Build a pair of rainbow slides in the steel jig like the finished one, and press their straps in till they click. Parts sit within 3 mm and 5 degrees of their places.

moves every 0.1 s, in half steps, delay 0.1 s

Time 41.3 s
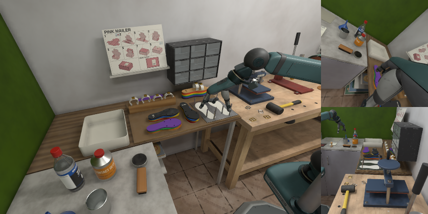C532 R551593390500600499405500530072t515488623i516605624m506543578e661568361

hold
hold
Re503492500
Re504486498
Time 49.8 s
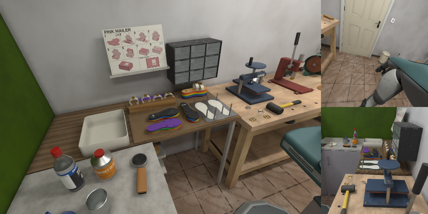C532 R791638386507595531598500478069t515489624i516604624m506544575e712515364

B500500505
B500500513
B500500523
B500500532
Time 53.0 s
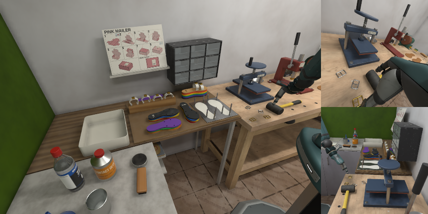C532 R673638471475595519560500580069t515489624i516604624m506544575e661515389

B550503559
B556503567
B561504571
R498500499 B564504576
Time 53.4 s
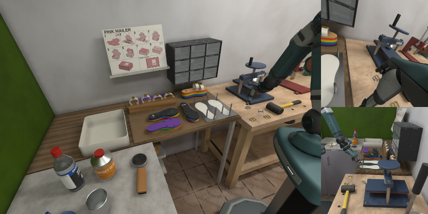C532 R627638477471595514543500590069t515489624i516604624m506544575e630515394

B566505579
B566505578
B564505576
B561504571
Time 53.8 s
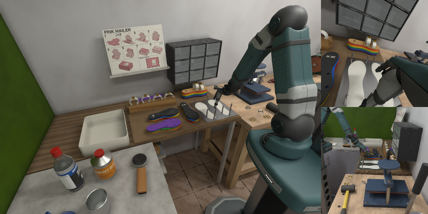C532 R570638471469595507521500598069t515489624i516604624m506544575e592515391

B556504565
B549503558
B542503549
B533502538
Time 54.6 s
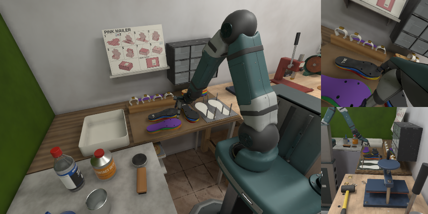C532 R516638452468595500498500600069t515489624i516604624m506544575e556515380

hold
hold
hold
hold
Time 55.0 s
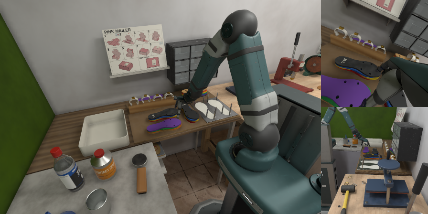C532 R516638453468595500498500600069t515489624i516604624m506544575e556515380

hold
R484506531 B500500500
R467512568
R451518602
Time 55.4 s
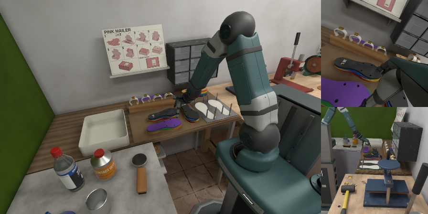C532 R513639459468595499498500600069t515489624i516604624m506544575e554518385

R445520618
R451516602500498500500
R465512575
R482504540
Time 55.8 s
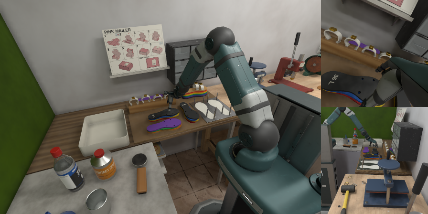C532 R502643480469595498497501600069t515489624i516604624m506544575e548529398

R497500514
hold
R502500499
E498500
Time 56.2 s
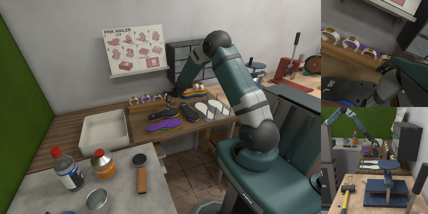C532 R502643482469595499497500600069t515489624i516604624m506544575e548530399

E486503
R500500500500500500500 E464507
E433513
R500500500 E402518
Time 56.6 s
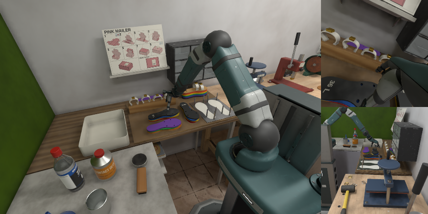C532 R502643482469595499497500600069t515489624i516604624m506544575e548530399

E375524
E354528
E341531
E336531
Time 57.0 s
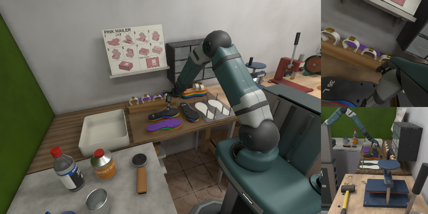C532 R502643482469595499497500600069t515489624i516604624m506544575e548530399

E339531
E351528
E370525
E397520
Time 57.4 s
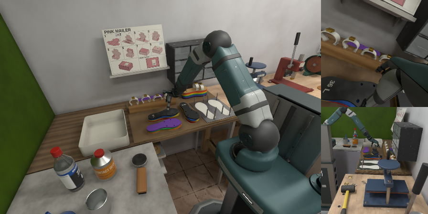C532 R502643482469595499497500600069t515489624i516604624m506544575e548530399

E429514
hold
hold
hold
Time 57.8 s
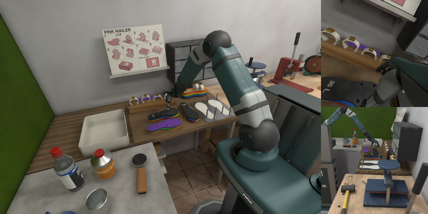C532 R502643482469595499497500600069t515489624i516604624m506544575e548530399

hold
hold
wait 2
R502514503499500498500
R507530507496500498500
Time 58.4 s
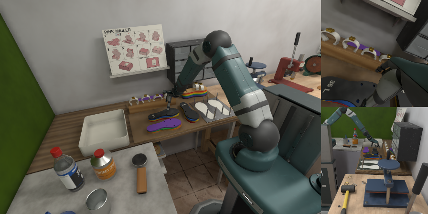C532 R502644482469595499497500600069t515489624i516604624m506544575e548531399

R510546510492500496500
R511552512492500496500
R509550506495500496500
R506542501
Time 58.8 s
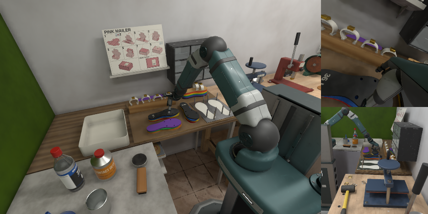C532 R504654484472596494497505600069t515489624i516604624m506544575e546537405

R502528499
R500516500
hold
hold
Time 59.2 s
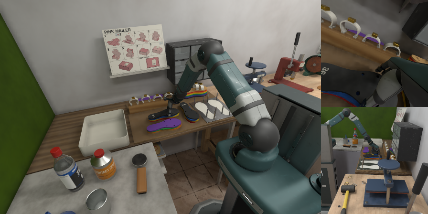C532 R504658484472596494497505600069t515489624i516604624m506544575e545539407

hold
Rt500507501i500495501
hold
Rt500506500i500494500
Rt500499500i500495500
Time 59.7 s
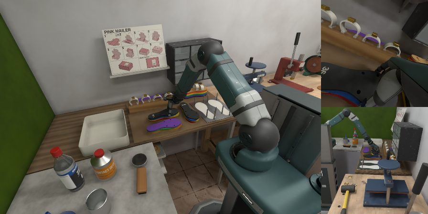C532 R504658484472596494497505600060t515495624i516598625m506544575e545539407

Rt500504501i500496501m500500499
Rt500510502i500494502m500500497
Rt500513501i500492501
R502498499t500512501i500490501m500500497
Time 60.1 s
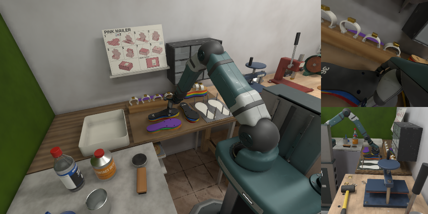C532 R504658484472596494497505600058t515497625i516596626m506544572e545539407

R501496502t500512501i500489501m500500497
Rt500512501i500488501m500500497
R500498500t500513501i500487501m500500497
Rt500515501i500486501
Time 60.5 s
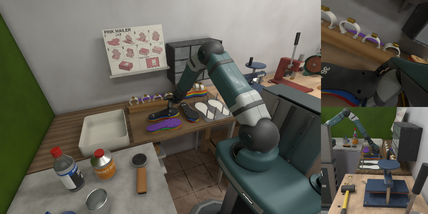C532 R504658484472596494497505600056t515498625i515594626m506544569e545539406

Rt500516501i500485501m500500498
R500490500t501517501i501484501
R500472500
R502454499t501519501i501482501m500501499
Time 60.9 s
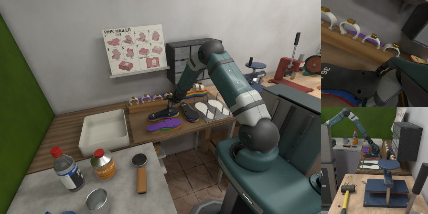C532 R504655484472596494497505600055t515499625i515594626m506544567e546537405

R502440499t501520501i501480501m500501498
R482434491501492497500t501522500i501479500
R448430477502478492500
R417430464504466488500t501523500i501477500m500500499
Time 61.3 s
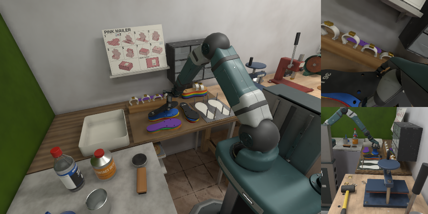C532 R500642482475597493490505599054t515500625i516593626m506545565e547530399

R400434457507458485500t501524500i501476500m500500499
R391438454509454484500t501525500i501475500m500500499
R387442452510454486500
R385446448510454486500
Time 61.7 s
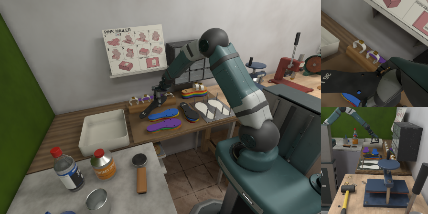C532 R479629473489599493459501591053t515500625i516593626m506545564e541527391

R383452447510452486500
R382456448513452487500
R382460448514454488500
R382464445515454490500
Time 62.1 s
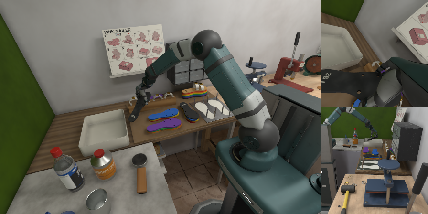C532 R455619462501600501430500572053t515500625i515593626m506545564e532528386

R381466443516452489500
R381472443518452490500
R378476443519454492500
R380480442519454492500
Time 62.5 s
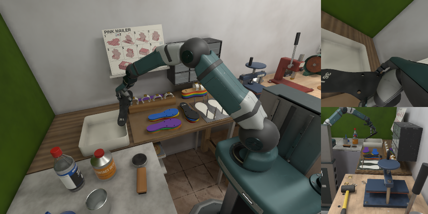C532 R430613452506599515410499543053t515500625i515593626m506545564e522534383

R381482443522454493500
R394486449520460494500
R418490459515470497500
R448494473510482500500
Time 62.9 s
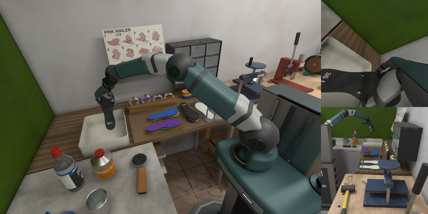C532 R409610442505595530401501515053t515500625i515593626m506545564e510545381

R477496487506492501500
hold
hold
hold
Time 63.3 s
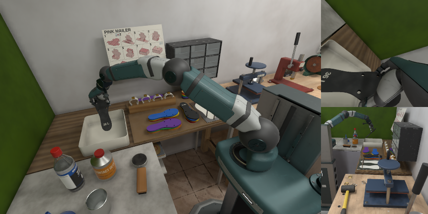C532 R406609441504595532401500511053t515500625i515593626m506545564e509547380

B499500500
B494500500
B487500500
B480500500
B473500500
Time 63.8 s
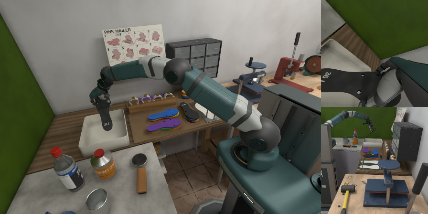C532 R409610442504595532401500511053t515500625i515593626m506545564e514547382

B467500500
B461500500
B456500500
B450500500
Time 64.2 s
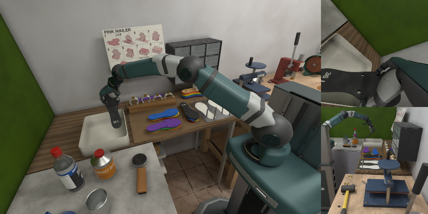C532 R423610446504595532401500512053t515500625i515593626m506545564e529547387

B445500500
B440500500
B437500499
B433500499
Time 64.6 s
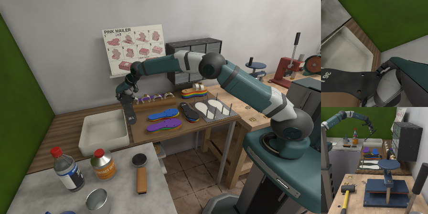C532 R446609454504595532401500512053t515500625i515593626m506545564e553547394

B431500499
B428500499
B427500499
B426500499
